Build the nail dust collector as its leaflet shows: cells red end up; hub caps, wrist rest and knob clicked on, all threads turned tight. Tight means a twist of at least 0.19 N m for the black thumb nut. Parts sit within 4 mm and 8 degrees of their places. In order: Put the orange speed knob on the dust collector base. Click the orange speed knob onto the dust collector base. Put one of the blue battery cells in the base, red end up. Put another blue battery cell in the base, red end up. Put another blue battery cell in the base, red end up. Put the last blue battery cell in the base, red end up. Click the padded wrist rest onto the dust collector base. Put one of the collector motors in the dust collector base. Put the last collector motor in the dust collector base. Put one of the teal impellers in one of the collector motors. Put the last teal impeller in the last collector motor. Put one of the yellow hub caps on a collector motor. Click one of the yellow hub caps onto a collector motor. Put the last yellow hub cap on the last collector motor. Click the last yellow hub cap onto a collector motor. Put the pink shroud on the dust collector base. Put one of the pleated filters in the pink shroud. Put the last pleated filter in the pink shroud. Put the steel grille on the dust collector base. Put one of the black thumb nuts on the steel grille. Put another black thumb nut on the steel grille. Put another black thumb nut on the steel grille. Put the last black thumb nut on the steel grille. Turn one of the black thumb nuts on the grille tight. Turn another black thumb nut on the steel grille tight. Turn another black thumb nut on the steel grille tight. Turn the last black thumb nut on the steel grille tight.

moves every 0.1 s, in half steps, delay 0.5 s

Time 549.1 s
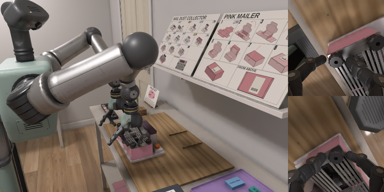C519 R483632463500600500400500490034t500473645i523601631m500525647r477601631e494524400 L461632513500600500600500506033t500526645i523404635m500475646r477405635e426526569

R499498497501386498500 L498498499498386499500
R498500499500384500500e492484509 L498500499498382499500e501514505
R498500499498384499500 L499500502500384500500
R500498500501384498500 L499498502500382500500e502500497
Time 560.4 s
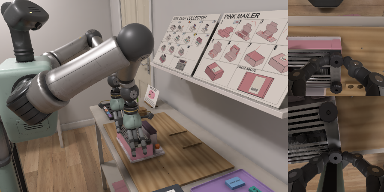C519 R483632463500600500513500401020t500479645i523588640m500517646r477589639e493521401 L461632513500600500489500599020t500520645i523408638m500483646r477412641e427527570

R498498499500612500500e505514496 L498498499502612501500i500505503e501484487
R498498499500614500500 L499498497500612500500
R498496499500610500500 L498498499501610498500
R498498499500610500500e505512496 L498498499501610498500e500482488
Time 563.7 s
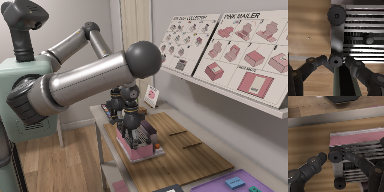C519 R483632463500600500446500584032t500474645i523586641m500524647r477587641e497530398 L461632513500600500552500415033t500526645i523411640m500476646r477410639e426519565

R498498499500384500500e493484508 L499500497500384500500i500496496
R498500499500382500500 L498500499500382500500i500496496
R498498499501384498500i500501499 L498498499500384500500e503514507
R498498499501384498500i500502498 L497498501500384500500
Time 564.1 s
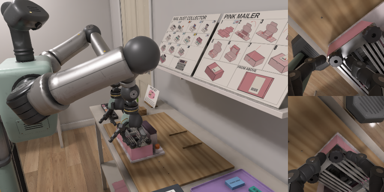C519 R482632463500600500401500514033t500474645i523601631m500524647r477601631e496527399 L461632513500600500599500485033t500526645i523402633m500475647r477400632e426523568

R498498499499384497500e492484509 L498498499500384500500e503512507
R498498499501384498500 L498500499498384499500
R500498500500384500500 L500498500498384499500i500496496
R500498500500384500500e492484509 L500498500500384500500e504514505
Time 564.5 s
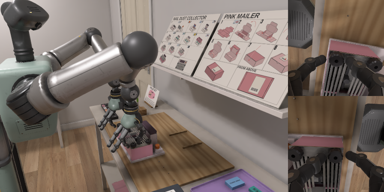C519 R482632463499600500426500433033t500474645i523601631m500524647r477602629e494524399 L461632513500600500575500566033t500526645i523402633m500475647r477398630e427526569

R500498500501384498500 L500500500500384500500
R498498499501382498500 L498498499500382500500
R498498499501384498500e491484511 L497498501498384499500e500514507
R498498499500392500500 L497498501498392499500i500496496e498502503
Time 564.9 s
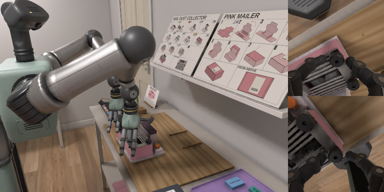C519 R482632463500600500503500400033t500474645i523601631m500524647r477602629e493521401 L461632513501600500499500600033t500526645i523402633m500475647r477398629e427530571

R497500501500432500500 L497500501500432500500
R498500499
hold
R498498499500500500500 L498498499500500500500
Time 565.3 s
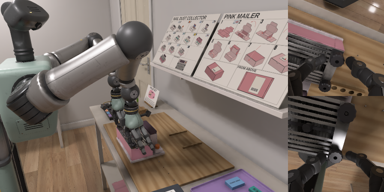C519 R483632463500600500579500438033t500474645i523601631m500524647r477602629e491517402 L462632513500600500422500563033t500526645i523403634m500475647r477398629e427533572

Li500496497
Rt500503500i500502498m500498500 Lt500498500i500494495m500502500
Rt500506500m500494500 Lt500494500m500505500
L498498499
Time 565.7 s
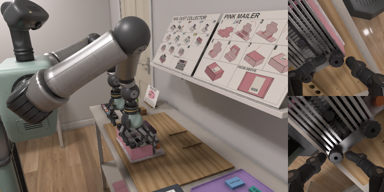C519 R483632463500600500597500475033t500474645i523601631m500524647r477602629e490516403 L462632513500600500404500527033t500526645i523403634m500475647r477398629e427533572

R498498499t500506500m500494500 L498498499500502500500t500494500m500505500
R498498499500502500500t500506500m500494500 Lt500499500m500505500
R498498499500504500500t500502499m500498499 L498498499500502500500m500505500e499494497
R498498499501506498500t500505498i500501499m500492497r500498502 L498498499500506500500t500497499m500503499
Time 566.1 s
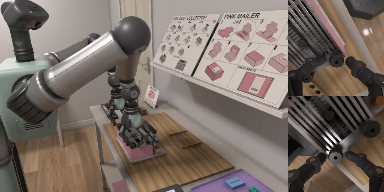C519 R483632463500600500597500475032t500475645i523601631m500524647r477602629e490516403 L462632513500600500404500527032t500526645i523400632m500476647r477398629e427533572

R498498499501514498500t500509496i500498502m500486494r500495504 L498498499500516500500t500492498i500502502m500508497r500502502
R498498499500528500500t500511496i500495504m500483493r500494505 L498500499500528500500t500488496i500505505m500514494r500506505
R498498499499552502500t500511496i500493505r500494505 L498498499500550500500t500487496i500508507m500516494
R498498499500574500500t500511496i500493505m500483494r500494505 L498498499500572500500i500507506r500506505
